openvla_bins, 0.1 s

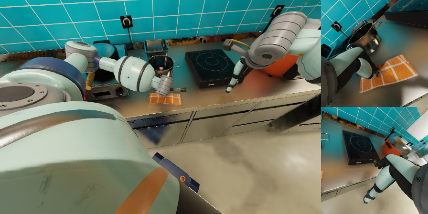R 281 -102 435, 1 57 82, 58 -67 46, 96, tips 15 -12 123, 21 106 124, 4 106 125, -13 107 122. L 18 -69 654, 0 52 85, 12 85 -52, 0, tips 15 -37 125, 19 -51 126, 7 -45 63, -10 -43 56. Camera 1432, -1 -57 -82

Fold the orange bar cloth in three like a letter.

128 128 128 128 128 128 255 128 128 128 128 128 128 128 128 128 128 128 128 128 127 125 128 128 128 0 128 128 128 128 128 128 128 128 128 128 128 128
